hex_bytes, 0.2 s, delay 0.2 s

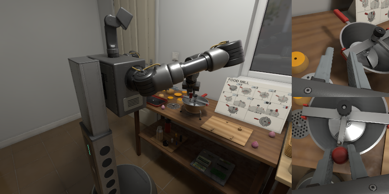R 317 423 982, 21 87 44, 90 1 -44, 25. L 246 441 1149, 91 42 4, 4 0 -100, 24. Base. Camera 623, -1 41 91, 100 2 0

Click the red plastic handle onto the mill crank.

8847EC89A800800800E05800800800800800800C72800800800
